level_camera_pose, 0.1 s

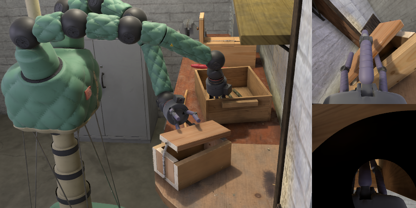R 224 731 1451, 10 95 28, -93 20 -32, 31. L 67 613 1093, 25 -9 -96, -93 26 -27, 68. Camera 762, -2 44 90, 100 5 0
R556683613510595528407520468031 L517653523525491404407526473068

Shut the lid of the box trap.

R556682613511595528407520468031 L517653523525492404407525474067
